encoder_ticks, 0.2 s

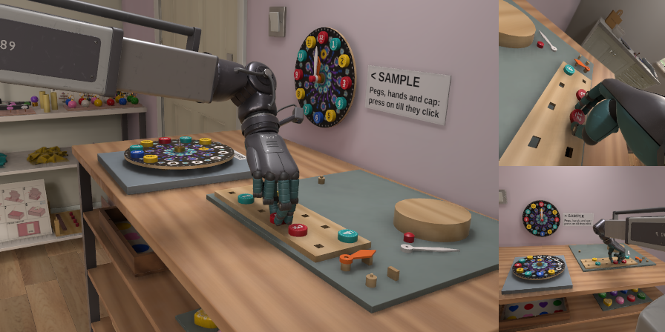R joints -1 79 145 -35 -91 109, 646 -101 35, -1 0 -100, -26 -96 0, 23, tips 15 27 122, 24 65 123, 6 65 123, -8 29 71, -16 30 62. Torso joints 705. Base. Camera 137 -738 350, 55 79 -27, 82 -57 2
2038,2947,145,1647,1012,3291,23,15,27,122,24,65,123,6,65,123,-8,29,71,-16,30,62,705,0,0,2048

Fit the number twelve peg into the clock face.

2038,2950,145,1646,1008,3289,8,18,47,114,22,55,121,6,55,119,-8,28,67,-16,30,60,705,0,0,2048
